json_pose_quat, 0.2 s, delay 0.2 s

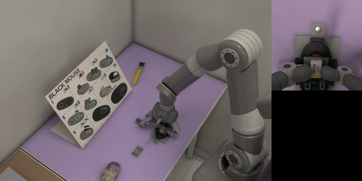R 427 -5 23, 2 1 -100, 98 18 2, 12, tips 0 -20 156, 30 102 174, 0 15 158, -30 100 175. Base. Camera -78 694 1220, 47 -48 -74, -72 -70 0
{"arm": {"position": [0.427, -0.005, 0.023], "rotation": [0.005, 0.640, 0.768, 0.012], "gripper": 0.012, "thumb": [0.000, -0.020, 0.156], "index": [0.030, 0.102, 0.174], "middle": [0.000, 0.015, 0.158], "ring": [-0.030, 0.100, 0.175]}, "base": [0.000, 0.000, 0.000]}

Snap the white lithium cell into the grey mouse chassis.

{"arm": {"position": [0.426, -0.006, 0.025], "rotation": [0.003, 0.640, 0.768, 0.011], "gripper": 0.000, "thumb": [0.000, -0.014, 0.156], "index": [0.030, 0.108, 0.170], "middle": [0.000, 0.009, 0.156]}}
